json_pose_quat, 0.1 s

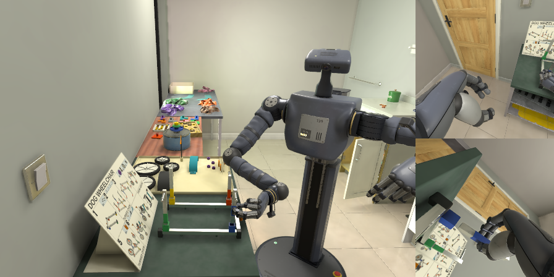R 596 -76 929, 68 -73 4, 73 68 -3, 9, tips 15 35 124, 24 60 125, 6 59 125, -10 42 56, -22 42 51. L 511 331 1127, -5 -50 -87, -100 9 0, 28, tips 15 -25 125, 24 -69 126, 6 -68 125, -10 -40 66, -21 -39 59. Base. Camera 1316 401 1523, -71 -61 -35, -65 76 1
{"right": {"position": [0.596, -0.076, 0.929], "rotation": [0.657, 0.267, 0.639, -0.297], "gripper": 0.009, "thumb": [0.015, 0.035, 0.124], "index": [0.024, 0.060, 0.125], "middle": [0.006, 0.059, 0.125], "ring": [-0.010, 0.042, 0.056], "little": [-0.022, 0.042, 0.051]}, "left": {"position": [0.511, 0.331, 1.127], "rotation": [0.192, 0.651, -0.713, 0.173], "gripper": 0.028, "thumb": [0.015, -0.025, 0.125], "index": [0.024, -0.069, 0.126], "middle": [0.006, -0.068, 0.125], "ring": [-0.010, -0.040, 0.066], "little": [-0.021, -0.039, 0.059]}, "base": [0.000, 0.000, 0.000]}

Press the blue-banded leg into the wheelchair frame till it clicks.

{"right": {"position": [0.596, -0.077, 0.930], "gripper": 0.000, "thumb": [0.016, 0.054, 0.117], "index": [0.022, 0.050, 0.122], "middle": [0.005, 0.048, 0.120], "ring": [-0.010, 0.043, 0.056]}, "left": {"ring": [-0.010, -0.041, 0.066]}}
